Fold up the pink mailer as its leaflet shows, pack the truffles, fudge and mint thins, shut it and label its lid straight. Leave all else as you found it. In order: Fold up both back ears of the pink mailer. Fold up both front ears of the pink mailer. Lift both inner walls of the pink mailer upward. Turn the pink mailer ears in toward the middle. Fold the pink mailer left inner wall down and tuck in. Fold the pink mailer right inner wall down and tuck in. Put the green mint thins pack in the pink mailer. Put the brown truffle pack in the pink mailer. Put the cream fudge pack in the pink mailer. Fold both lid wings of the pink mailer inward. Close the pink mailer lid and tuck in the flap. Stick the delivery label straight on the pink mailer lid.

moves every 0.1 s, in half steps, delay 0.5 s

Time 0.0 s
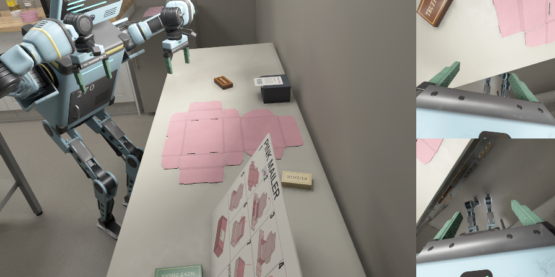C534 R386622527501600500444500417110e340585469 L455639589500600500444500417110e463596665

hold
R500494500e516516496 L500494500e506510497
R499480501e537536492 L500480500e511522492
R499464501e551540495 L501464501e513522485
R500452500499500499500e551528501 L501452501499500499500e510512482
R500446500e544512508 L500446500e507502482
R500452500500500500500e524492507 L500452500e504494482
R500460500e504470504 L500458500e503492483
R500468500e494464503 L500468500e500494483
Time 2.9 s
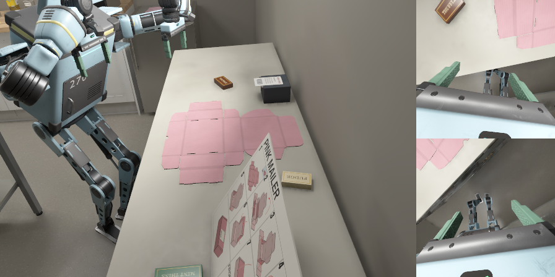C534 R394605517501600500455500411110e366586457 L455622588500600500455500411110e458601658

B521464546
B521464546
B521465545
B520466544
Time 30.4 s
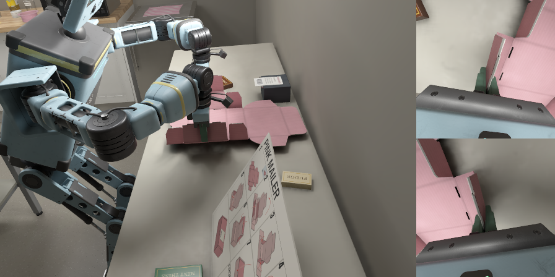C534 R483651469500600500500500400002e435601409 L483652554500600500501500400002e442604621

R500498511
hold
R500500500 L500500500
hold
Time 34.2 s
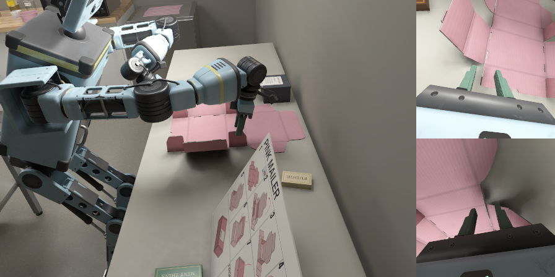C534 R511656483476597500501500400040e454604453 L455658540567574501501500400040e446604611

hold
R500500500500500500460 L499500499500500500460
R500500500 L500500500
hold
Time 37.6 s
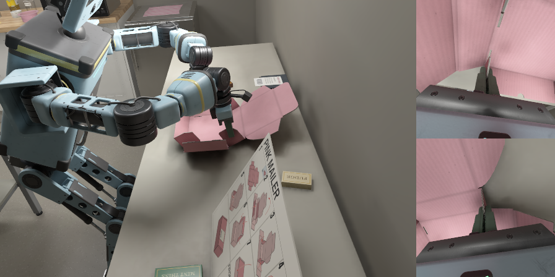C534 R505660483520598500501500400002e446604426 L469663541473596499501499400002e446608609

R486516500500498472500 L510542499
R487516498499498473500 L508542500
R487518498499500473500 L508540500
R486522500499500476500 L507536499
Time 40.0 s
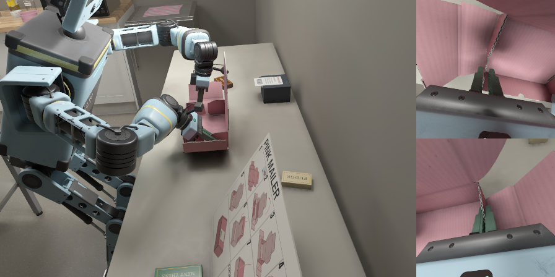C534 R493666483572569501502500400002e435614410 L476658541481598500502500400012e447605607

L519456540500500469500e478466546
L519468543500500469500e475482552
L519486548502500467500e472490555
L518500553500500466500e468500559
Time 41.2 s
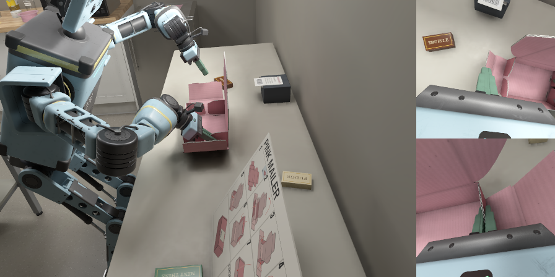C534 R493666483572570501502500400002e435614410 L485639567548588501501500400000e433593637

hold
hold
L506502500
hold
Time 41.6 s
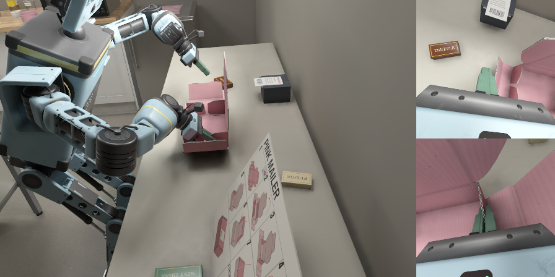C534 R493666483572570501502500400002e435614410 L486642572558582501501500400000e427597644

L504502499
hold
hold
L503508500
L503536494
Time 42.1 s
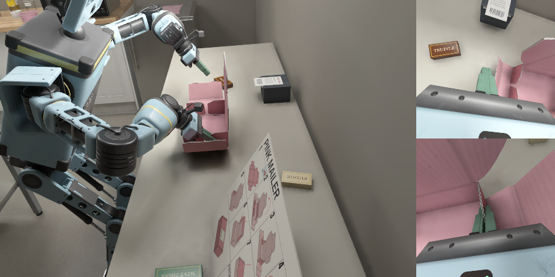C534 R493666483572570501502500400002e435614410 L487642572557582501501500400000e427597644

L504562487e510524490
L505560479
L503542472500502500500
L502518459
L502496451
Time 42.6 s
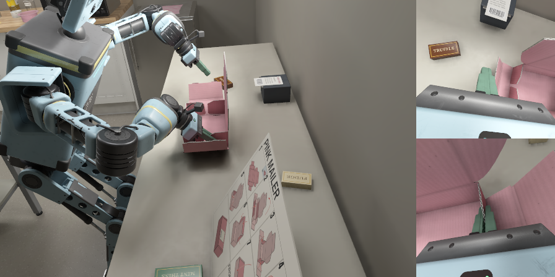C534 R493666483572570501502500400002e435614410 L487642572557582501501500400000e427597644

L504482449
L503476452500500500508
L503472455e523478458
L502472459500500500523
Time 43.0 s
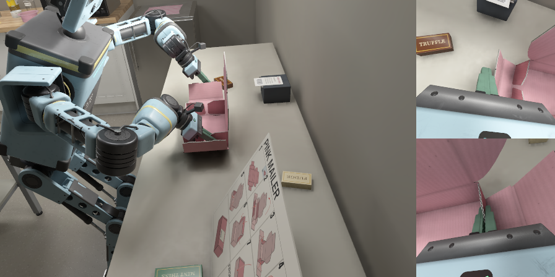C534 R493666483572570501502500400002e435614410 L487654568557582500501500400000e431602641

L502478462
L502486465500500500540
L502502462
L502518459
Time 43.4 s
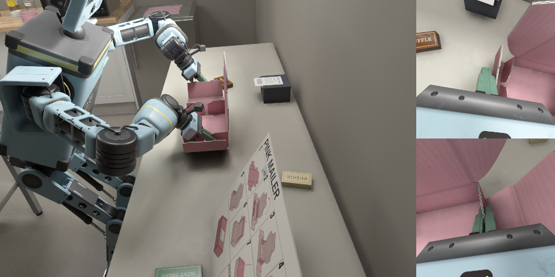C534 R493666483572570501502500400002e435614410 L487651557557582500500500400002e437602632

L503530463
L503536466
L503540472499500501500e510516473
L503542477e507516479
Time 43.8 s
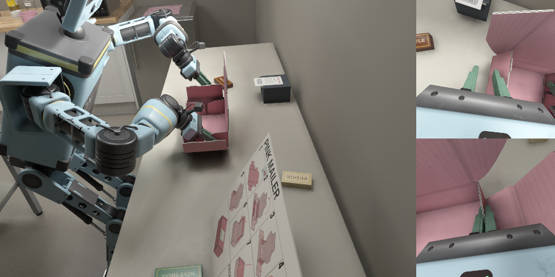C534 R493666483572570502502500400002e435614410 L487646549558582500501500400039e441598624

L502542484e504520487
L502542490500500500490
L501544499
L503540506501500501483
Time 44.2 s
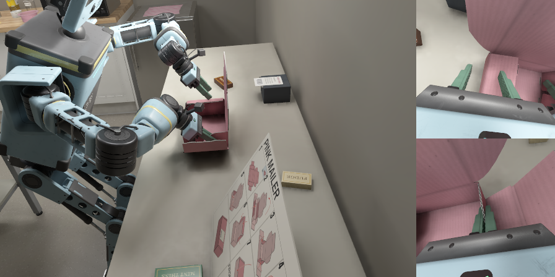C534 R493666483572570501502500400002e435614410 L488651541558582501501500400059e444601617

L503536514
L504530516500500500461
L503522511
L503512509
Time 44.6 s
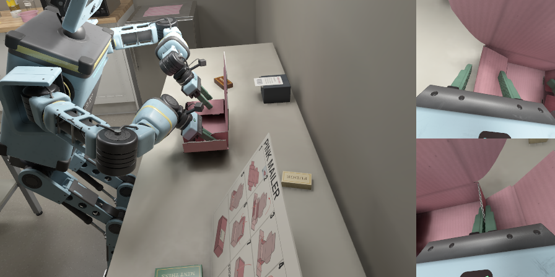C534 R493666483572570501502500400002e435614410 L488659537558582500501500400056e445605613

L503514509
L503518506
L503520503
L503522503
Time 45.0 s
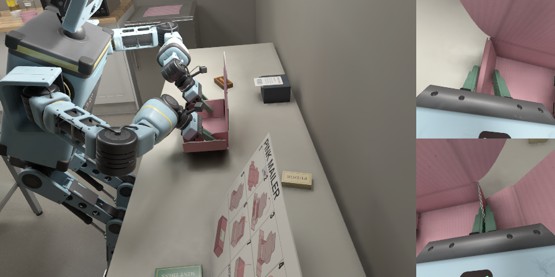C534 R493666483572570501502500400002e435614410 L487666539558582500501500400025e445610615

L503534503
L501542504e499514501
L501544504
hold
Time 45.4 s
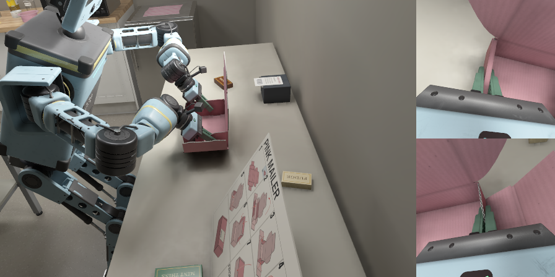C534 R493666483572570501502500400003e435614410 L487666541558581500501499400009e444610616

L501542504501500504500
hold
hold
R499522499500502503508 L501550504501500504508
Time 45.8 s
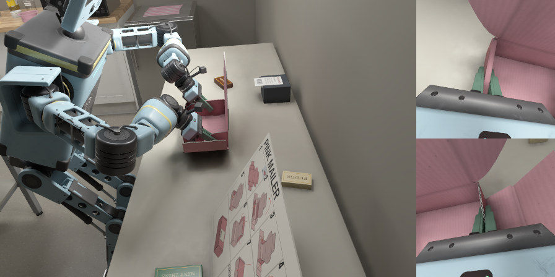C534 R493666483572570501502500400002e435614410 L487667541559581500500499400009e444610616

R499516499 L501558504
R499508499500502503508 L507546504500498503508
R497500500500502500511 L507546504
R500498500500502500500 L508546506
R503492500
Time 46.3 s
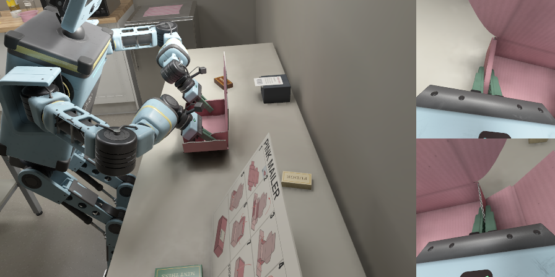C534 R493666483572570501502500400002e435614410 L487667541559581500500500400009e444610616

R501466499
R500436497500500500497
R499426487500500503496
R498428472500500508500
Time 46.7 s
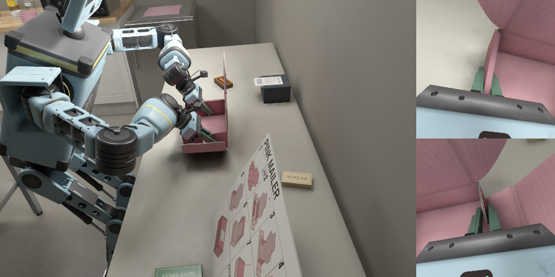C534 R492666483571570501501500400014e435614410 L486671540555583499499499400010e444612616

R496432453498500513497e467450463
R495440438498500516500 L511538506
R497458425501500516497 L511526506
R500478417501500516500 L510512504
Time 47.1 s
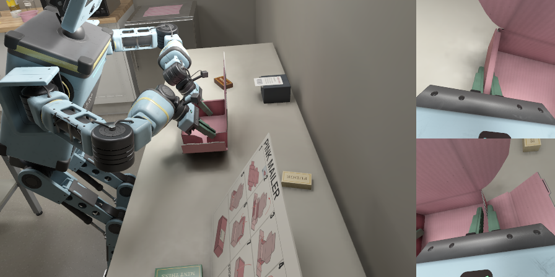C534 R491655482571570501501500400010e435610409 L486671540555584499499499400010e444612616

R500498408500500511500 L510508504
R500512411500500508500
R499512445
R502506482
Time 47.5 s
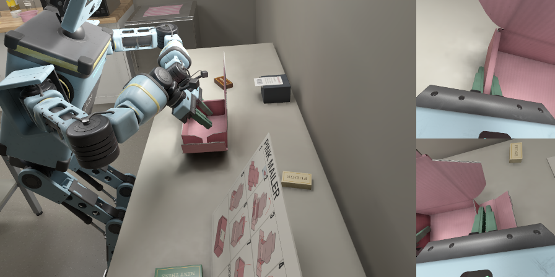C534 R488641471564577500501500400000e428600401 L486671540554584499499499400009e444612616

L507510502500500494500
hold
hold
hold
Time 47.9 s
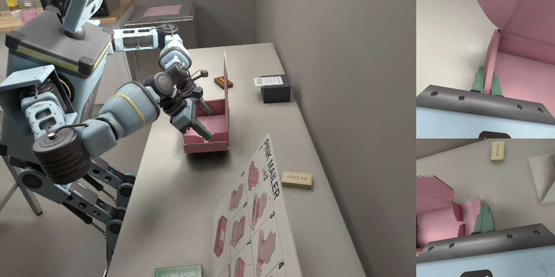C534 R488640452558582501501500400000e414600390 L487671541555583500500500400010e444612616

hold
R504504501
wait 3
R503536506
R504566513
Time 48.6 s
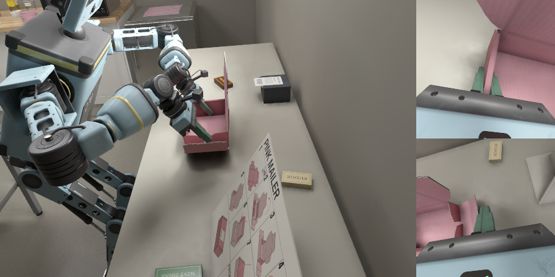C534 R488641452558582501501500400000e412600390 L487671541556583500500500400009e444612616

R505564523e521514513
R505542531
R504516541
R501498550
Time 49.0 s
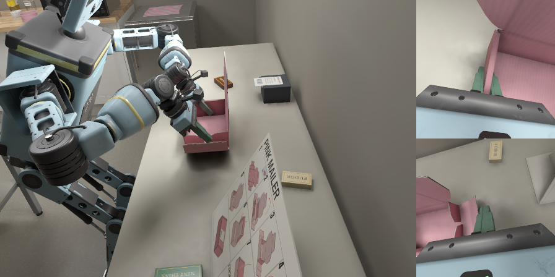C534 R489641452558581501501500400000e412600390 L487671541556583500500500400009e444612616

R501486552
R502480548499500501510
R501474547500500503508
R502472542501500501523
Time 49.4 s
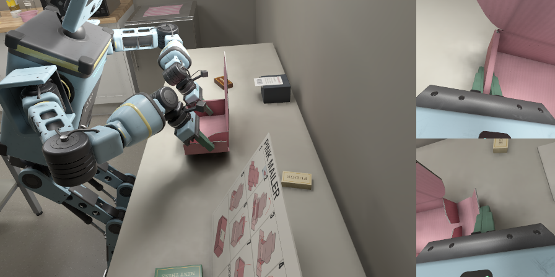C534 R489653457558581501501500400000e416603392 L487671541556583500500500400009e444612616

R502478540
R502488537500500500540
R504504538500500500536e528494529
R504518541e528498529
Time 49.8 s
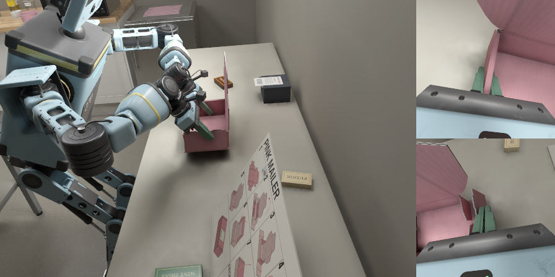C534 R489649468558582500501500400008e425603398 L487671541556583500500500400009e444612616

R502528537
R504536530
R503542523
R503544520
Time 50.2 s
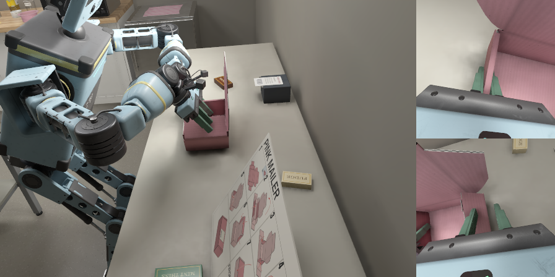C534 R489644477557582500500500400045e431600404 L487671541556583500500500400009e444612616

R501542516
R501542510500498500490
R501540501
R502538493499500501488
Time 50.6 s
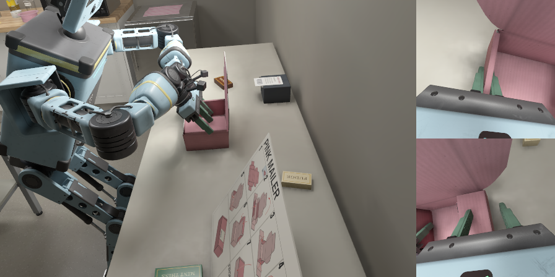C534 R489650484558582500500500400060e436602410 L487671541556583500500500400009e444612616

R502534487
R503530486500500500490
R503520489500500500461
R502514490
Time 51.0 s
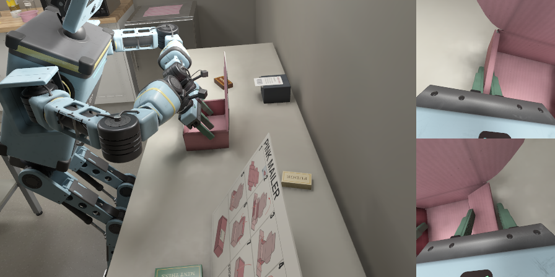C534 R489659487558581501501500400050e439606413 L487671541556583500500500400009e444612616

R501512496
R501514501
R501514501
R503518500
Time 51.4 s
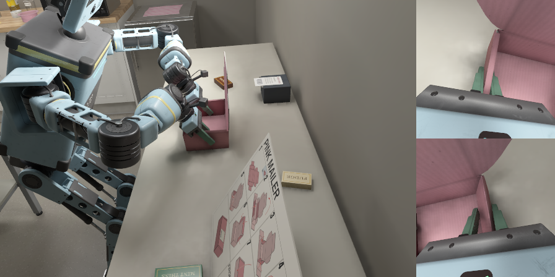C534 R489665485558581501501501400025e438610412 L487670541556583500500500400009e444612616

R503528500
R501538499
R501540499
hold
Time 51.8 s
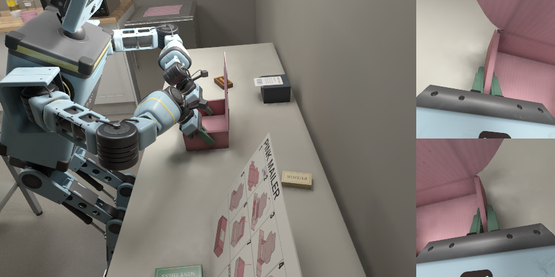C534 R489666483558581500501500400009e437610411 L487670541556583500500500400009e444612616

hold
hold
hold
hold
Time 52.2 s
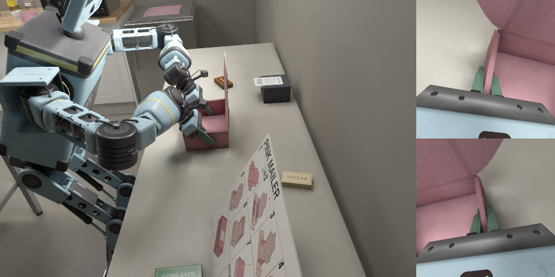C534 R489666483559581500501500400009e437610411 L487670541556583500500500400009e444612616

R501540499501500504508
R501548499
R501554499501500504508
R504544499501500501508 L506512503
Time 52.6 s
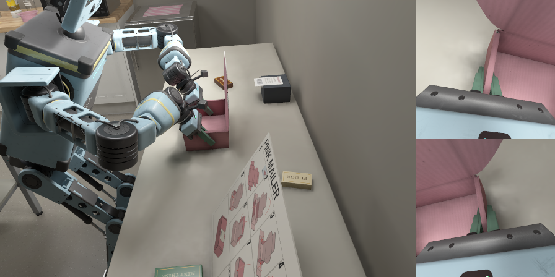C534 R489666483559581500501499400008e437611411 L487670541556583500500500400009e444612616

R506546497501500499508
R507546499500500497500
hold
hold
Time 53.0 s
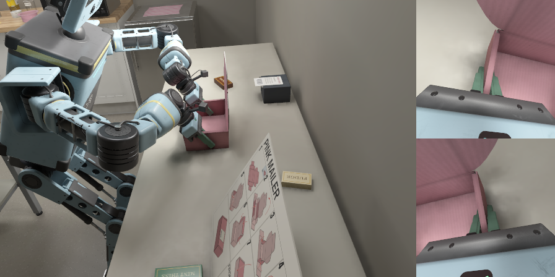C534 R489669483558582500500500400010e437612411 L487670541556583500500500400009e444612616

hold
hold
hold
hold
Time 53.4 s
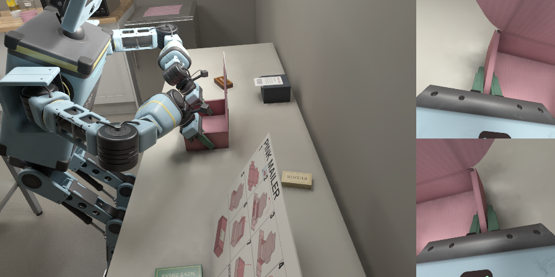C534 R488670483555583500500500400010e437612411 L487670541556583500500500400009e444612616

R509540497
R509526497
R508512500
R508508500
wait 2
R507510499500500494512 L507510504501500496513e500498500
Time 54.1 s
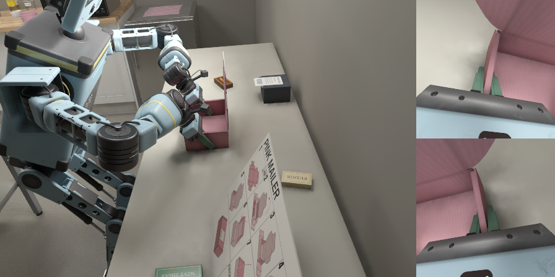C534 R488670483555584500500500400010e437612411 L487670541556583500500500400009e444612616

R507508499 L507508504e500496500
R507506499 L508506506
R506500500 L508498506
R504466499 L508464506
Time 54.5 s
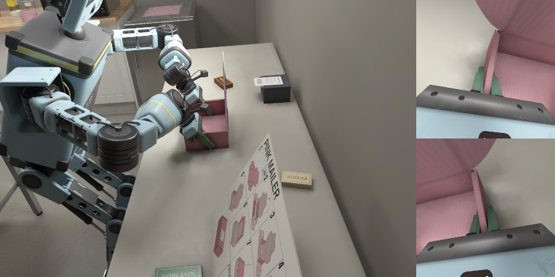C534 R489669483556583500501500400010e437612411 L487670541556583500500500400009e444612616

R501426499e499458496 L504428504499500499500
R493404496501498501500 L491406506499500501500
R482408487500500508538 L481410512500500506537e494446514
R465422473498500516500 L467422526500500514500e487446527
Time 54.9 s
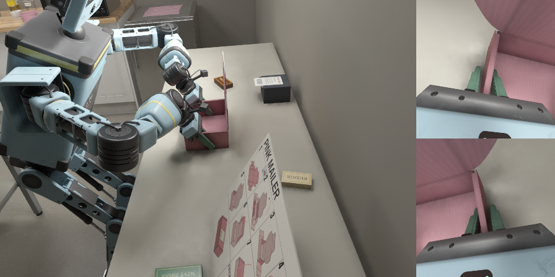C534 R489669483557582500500500400022e437612411 L487670541556583501500500400022e444611616

R451434461500500523500 L450432540500500523500
R438438451501500530500 L437438550501500530500
R436444448500500531500 L436446551501500533500
R457468467498500521500 L459468532501500521500
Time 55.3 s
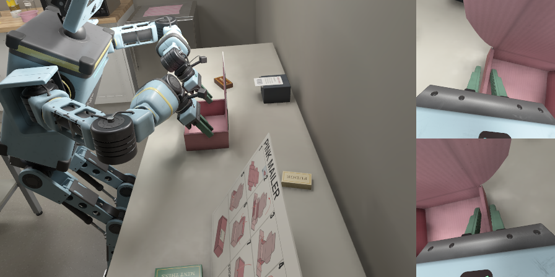C534 R488653482556583501501500400024e436605410 L487654543556583500501500400022e444604618

R485492490 L486492511500500508500
R500502497
hold
hold
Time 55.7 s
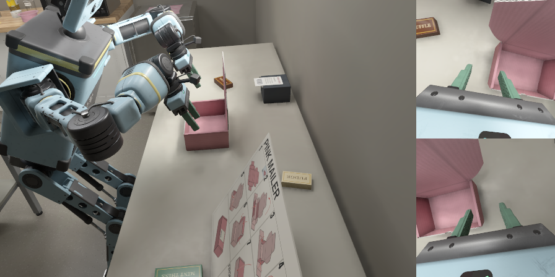C534 R477638473540592501501501400060e429596403 L476639552540592500501500400059e439594626

hold
L499502501
R500500500 L497502503
hold
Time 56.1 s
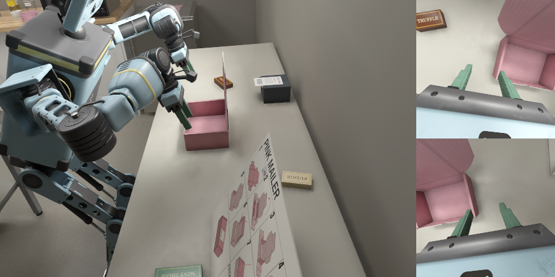C534 R473635470534594500501500400060e426594400 L472637554534594500501500400059e437592630

L499500499
hold
hold
B500499500
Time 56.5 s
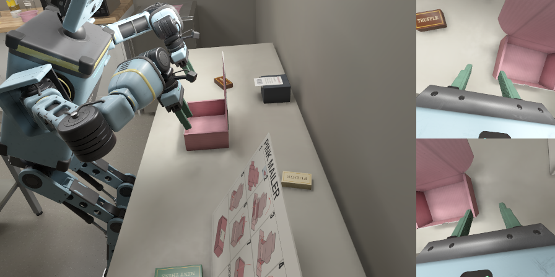C534 R473635470534594500501500400060e426594400 L472637554534594500501500400059e437592630

B500495500
R499502499 B500488501
B499482501
B499477502
B499472502
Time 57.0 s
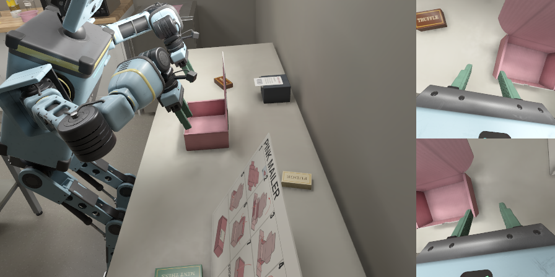C534 R473635470534594500501500400060e426594400 L472637554534594500501500400059e437592630

B499469502
B499467502
B499466502
B499465502
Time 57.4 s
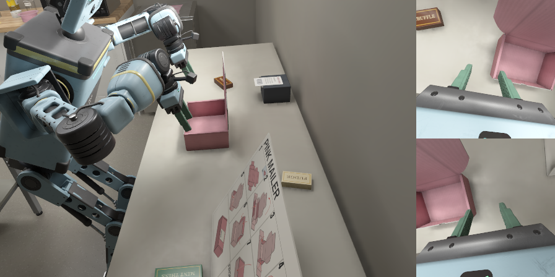C534 R473635466534594500501500400060e426594396 L472637550534594500501500400059e437592625

B500466502
B500469502
B499472502
B499476502
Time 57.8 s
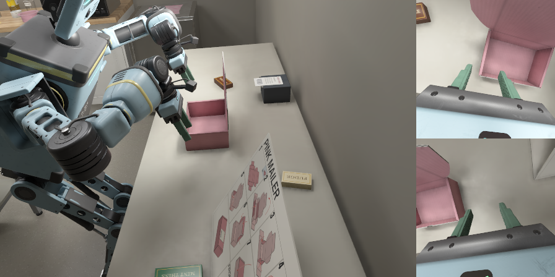C534 R473635453534594500501500400060e427594383 L472637537534594500502500400059e436592613

B499481501
B500486501
B500492501
hold
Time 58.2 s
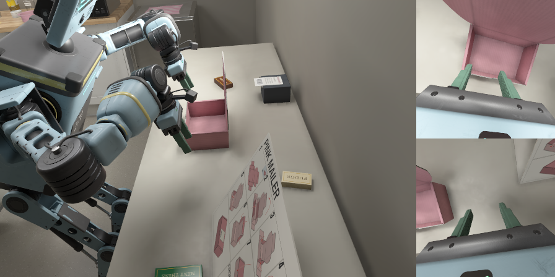C534 R474635439534594501502500400060e428594368 L472637523534594501502500400059e436592598

hold
R496506465500500503515 L515506553499470501522
R494514422 L533512599494442503500
R493516407500498506500 L539516615494432503500
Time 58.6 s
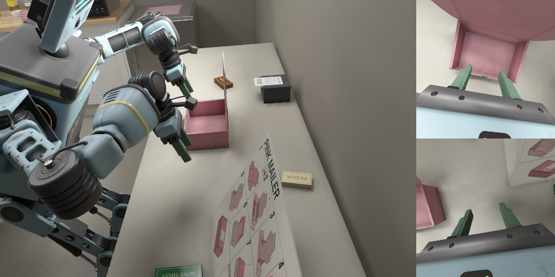C534 R474635431534594501503500400060e429594360 L472637515534594501503500400059e436592590

R490514409500498506500 L537514615496430504500e465508548
R491516411500500506500 L535514616496430504500e467502541
R491516411500500506500 L535514616496432501500
R493516409499500504500 L537516615496432501500
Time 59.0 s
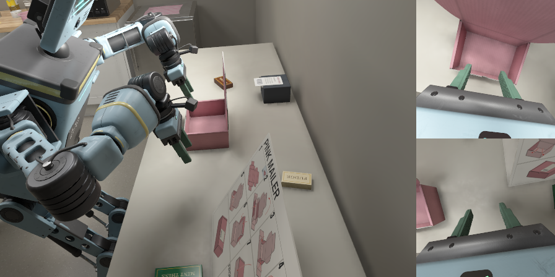C534 R474636428534594501503500400060e427594357 L473637519534594504512500401069e435593591

R493516409499500504500 L535516614496432504500
R493516409500498506500 L537514612496432504500
R493516409500498506500 L537514612494432503500e489504511
R491516411500500506500 L534514612496432501500e494502506
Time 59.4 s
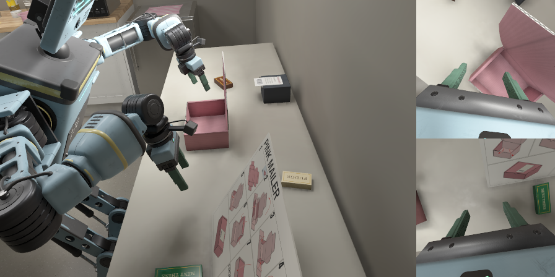C534 R473639407530595501504500400075e411599346 L481640545526595516560497420081e427595602

R491518414499500504500 L535514611497432503500e506504494
R494522422499500504500 L535516608496434504500e516506485
R495530435499500504500 L534520604496436504500e520506478
R498538455 L530530585496446501500
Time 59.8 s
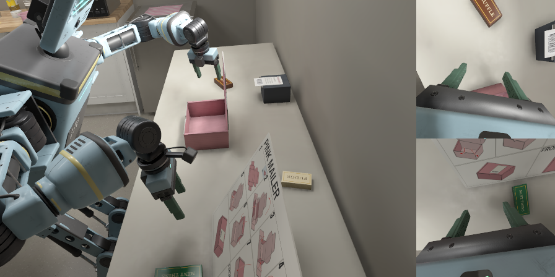C534 R471643387526597501505500400075e397601340 L489644570513597523592497462081e422598607

R498548472 L522544560499462501500
R500556489500500500500 L514560531500480500500
R500558497 L507568510501494499500
R499536501 L503546500
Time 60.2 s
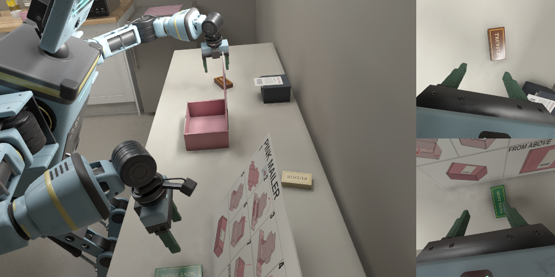C534 R469647368522597501505500400075e388602338 L496647595498598522599499513081e423599606

hold
hold
hold
L500500500
